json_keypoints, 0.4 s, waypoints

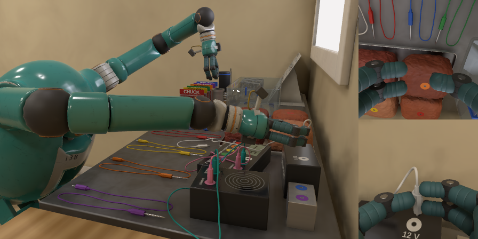R 841 -106 146, 94 29 -19, 30 -95 3, 4, tips 0 -12 130, 12 9 131, -12 10 131. L 528 335 199, 20 -4 -98, -3 100 -5, 22, tips 0 20 130, 12 -19 131, -12 -19 131. Base. Camera 803 -780 346, -34 90 -26, 94 35 -1
{"right": {"points": [728.3, -141.2, 169.5, 837.1, -94.9, 145.8, 844.4, -118.0, 146.6], "thumb": [0.0, -11.9, 130.0], "index": [11.5, 8.8, 131.0], "middle": [-11.5, 10.0, 131.4]}, "left": {"points": [504.5, 339.9, 316.8, 527.5, 355.6, 198.2, 528.9, 313.5, 200.4], "thumb": [0.0, 20.4, 129.5], "index": [11.5, -19.0, 130.6], "middle": [-11.5, -18.9, 130.8]}, "base": [0.0, 0.0, 0.000]}

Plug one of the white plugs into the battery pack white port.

{"right": {"points": [732.3, -140.3, 165.7, 842.1, -96.7, 142.7, 848.0, -115.8, 143.4], "thumb": [0.0, 7.9, 113.9], "index": [11.5, -7.1, 119.7], "middle": [-11.5, -8.3, 119.3]}, "left": {"points": [504.6, 339.7, 316.9, 527.1, 355.6, 198.2, 528.5, 313.6, 200.3], "thumb": [0.0, 20.6, 129.6], "index": [11.5, -18.9, 130.7], "middle": [-11.5, -18.8, 130.9]}, "base": [-0.5, 0.3, 0.000]}
